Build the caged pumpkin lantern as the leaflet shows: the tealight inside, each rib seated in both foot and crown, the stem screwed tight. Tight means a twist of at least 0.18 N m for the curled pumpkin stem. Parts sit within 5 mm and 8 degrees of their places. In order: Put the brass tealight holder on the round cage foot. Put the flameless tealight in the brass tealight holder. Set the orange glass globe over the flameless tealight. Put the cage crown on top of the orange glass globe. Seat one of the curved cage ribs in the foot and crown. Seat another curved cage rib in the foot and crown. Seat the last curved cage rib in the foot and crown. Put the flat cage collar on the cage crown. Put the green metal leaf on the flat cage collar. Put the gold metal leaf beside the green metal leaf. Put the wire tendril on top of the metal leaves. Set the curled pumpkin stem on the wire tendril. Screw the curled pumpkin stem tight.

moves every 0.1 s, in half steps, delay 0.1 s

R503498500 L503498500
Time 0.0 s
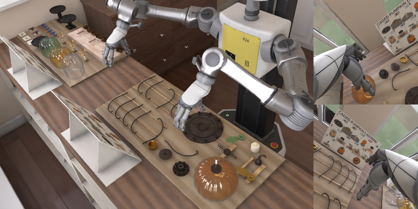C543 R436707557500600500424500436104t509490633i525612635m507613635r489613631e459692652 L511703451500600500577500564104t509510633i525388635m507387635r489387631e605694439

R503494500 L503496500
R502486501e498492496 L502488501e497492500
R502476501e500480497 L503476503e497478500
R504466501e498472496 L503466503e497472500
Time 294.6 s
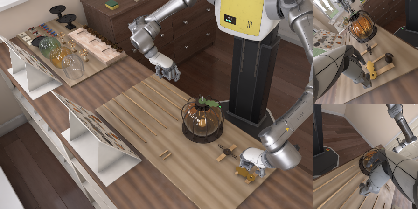C543 R492728540501600503589500454039t513513629i516589630m507547580r489544571e459708628 L568760426499600501566501425019t516474623i517424624m507453580r489457571e632679468

hold
L501500504499500498500
L500498503
hold
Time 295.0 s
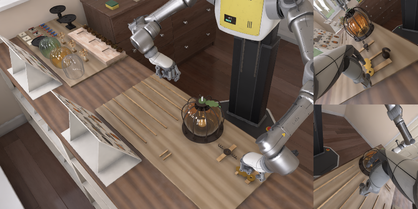C543 R493728540501600503589500454039t513513629i516589630m507547580r489544571e459708628 L569764425500600500564499423019t516474623i517424624m507453580r489457571e629682469

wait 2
L501496504
hold
L501496504
hold
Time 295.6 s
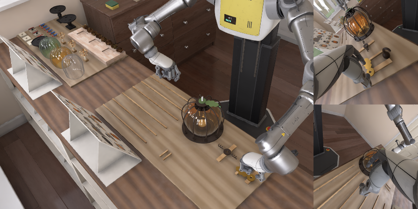C543 R492728540501600503589500454039t513513629i516589630m507547580r489544571e459708628 L568764425501600499564499423019t516474623i517424624m507453580r489457571e628682469

hold
L501502504
L501512504
L500522503
L500530503
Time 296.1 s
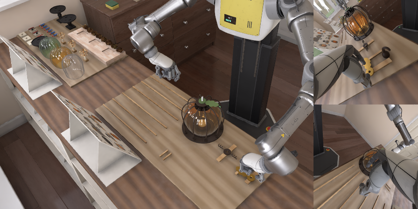C543 R493728540501600503589500454039t513513629i516589630m507547580r489544571e459708628 L568766425501600500564499423019t516474623i517424624m507453580r489457571e628682469

L498526504
L500516503
L501506504
hold
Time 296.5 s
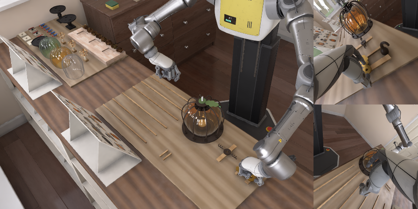C543 R492728540501600503589500454039t513513629i516589630m507547580r489544571e459708628 L568771425501600500564499423019t516474623i517424624m507453580r489457571e624686470

hold
hold
Lt500498500i500502500
Lt501494500i501505500
hold
